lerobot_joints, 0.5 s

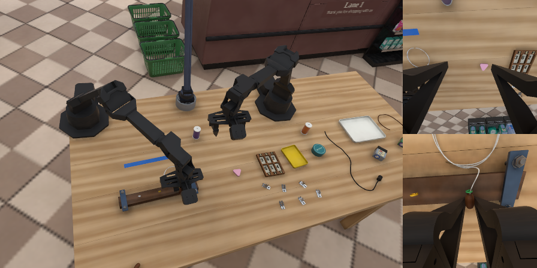R joints 41 47 53 0 79 34, 484 -108 33, 1 1 -100, -11 99 1, 12. L joints 54 28 58 -1 96 54, 347 79 182, -1 3 -100, 1 100 3, 66. Camera 950 -243 973, -60 22 -77, 21 97 12
{"right_j1.pos": 40.5, "right_j2.pos": 46.8, "right_j3.pos": 53.3, "right_j4.pos": 0.1, "right_j5.pos": 79.1, "right_j6.pos": 34.4, "right_grip.pos": 18, "left_j1.pos": 54.0, "left_j2.pos": 27.9, "left_j3.pos": 58.3, "left_j4.pos": -0.7, "left_j5.pos": 95.8, "left_j6.pos": 53.6, "left_grip.pos": 100}

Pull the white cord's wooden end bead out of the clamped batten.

{"right_j1.pos": 40.5, "right_j2.pos": 46.8, "right_j3.pos": 51.2, "right_j4.pos": -1.6, "right_j5.pos": 80.1, "right_j6.pos": 32.3, "right_grip.pos": 3, "left_j1.pos": 54.0, "left_j2.pos": 27.9, "left_j3.pos": 58.3, "left_j4.pos": -0.7, "left_j5.pos": 95.7, "left_j6.pos": 53.6, "left_grip.pos": 100}
